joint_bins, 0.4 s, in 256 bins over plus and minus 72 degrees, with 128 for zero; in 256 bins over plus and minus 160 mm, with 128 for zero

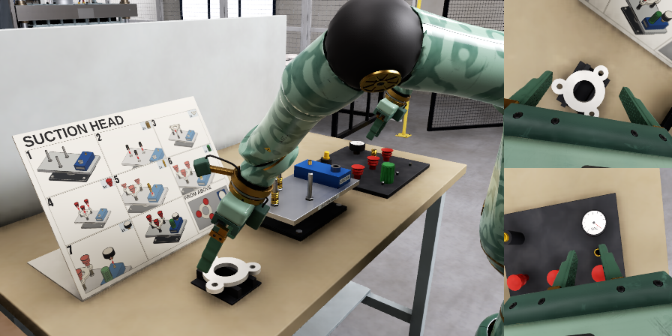R joints 47 65 -44 111 81 -88 -114, 516 -366 92, 43 0 -90, -3 -100 -1, 36. L joints -51 122 27 108 -128 47 64, 514 401 74, 41 11 -91, 26 -97 0, 110. Torso joints 313. Base. Camera 75 951 482, 52 -78 -35, -83 -56 0

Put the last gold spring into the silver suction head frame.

126 131 129 126 127 132 126 83 128 128 128 128 128 128 128 255 128 128 128 128
